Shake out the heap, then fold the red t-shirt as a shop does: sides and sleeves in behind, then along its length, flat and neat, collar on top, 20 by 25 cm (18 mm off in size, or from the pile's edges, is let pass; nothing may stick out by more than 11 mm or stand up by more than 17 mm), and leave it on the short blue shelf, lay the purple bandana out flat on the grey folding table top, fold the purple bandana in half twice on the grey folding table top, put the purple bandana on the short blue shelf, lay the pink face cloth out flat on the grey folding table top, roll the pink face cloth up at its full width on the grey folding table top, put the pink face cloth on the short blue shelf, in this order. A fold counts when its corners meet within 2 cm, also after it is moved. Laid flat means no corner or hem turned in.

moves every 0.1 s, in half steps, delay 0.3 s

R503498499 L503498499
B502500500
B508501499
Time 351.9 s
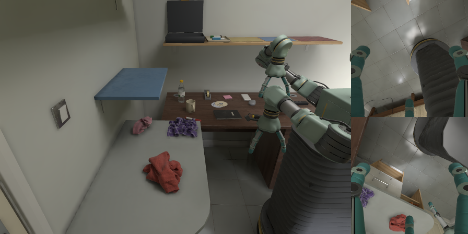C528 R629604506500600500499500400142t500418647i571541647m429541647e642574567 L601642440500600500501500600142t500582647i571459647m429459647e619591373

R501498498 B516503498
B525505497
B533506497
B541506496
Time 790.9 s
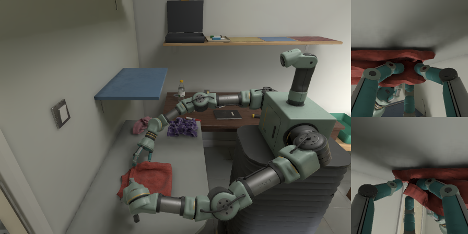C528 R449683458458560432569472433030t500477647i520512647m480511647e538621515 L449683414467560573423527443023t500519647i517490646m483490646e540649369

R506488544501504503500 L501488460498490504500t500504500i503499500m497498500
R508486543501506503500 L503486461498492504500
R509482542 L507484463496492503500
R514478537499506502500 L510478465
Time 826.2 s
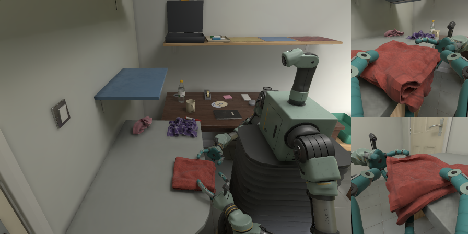C528 R545691464453500412423550541113t500437646i556533647m443533647e631689555 L540689429461500592580450533118t500567646i558466647m442466647e625689341

R502496501500494500500t500503500i496498500m505498500 L507500499499506502500t500496500i495503500m505502500
R502498501500494500500t500503500i496498500m505497500 L507500499500508500500t500496500i495503500m505502500
R502498501500494500500t500503500i496498500m504497500 L507498499500508500500t500496500i495503500m505502500
R503498499500494500500t500504500i496498500m504497500 L507498499500508500500t500496500i495503500m504503500
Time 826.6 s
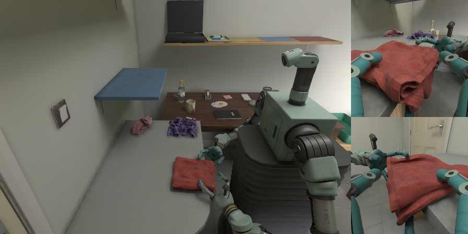C528 R545691464454500411423550540104t500438646i552530647m449530646e631690555 L541689429462500593580450533108t500564646i552470646m447469647e625688341

R503496499500494500500t500504500i496497500m505497500 L510498499500508500500t500496500i495503500m504503500
R504498500500494500500t500504500i496497500 L508498498500508500500t500496500i495502500m504503500
R504498500500494500500t500504500i496497500m505498500 L507500499500508500500t500496500i495502500m504503500
R504498502500494500500t500504500i495498500m504498500 L503500499500508500500t500496500i496502500m505502500
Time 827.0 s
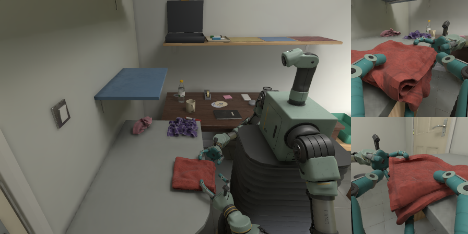C528 R545691464457500410422550537095t500442646i548528647m454527646e629689555 L541690428466500594582450530097t500560646i547473646m452472646e624688340

R502496501500494500500t500504500i495498500m504497500 L503500499500508500500t500496500i496503500m505502500
R504496502500494500500t500505500i496498500m504497500 L501498498500508500500t500495500i496503500m504502500
Rt500505500i496497500m504498500 L501498498t500495500i496503500m504503500
Rt500505500i496497500m504498500 L501498498t500495500i496502500m504503500
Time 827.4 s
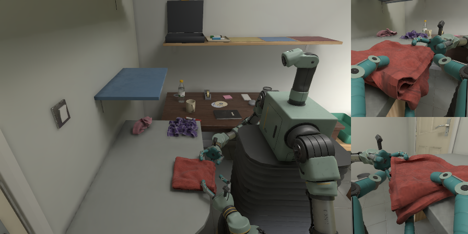C528 R545691464460500408420550534083t500447646i542524647m459524646e628689555 L543690428471500596583450525085t500554646i541476646m457475646e622687340

R504498502t500505500i496497500m504498500 Lt500495500i496502500m504503500
R505498503t500505500i496498500m504498500 L502498496t500495500i496502500m504502500
Rt500505500i495498500m504498500 Lt500495500i496502500m504502500
R505496503t500505500i495498500m504498500 L502500496t500495500i496502500m504502500
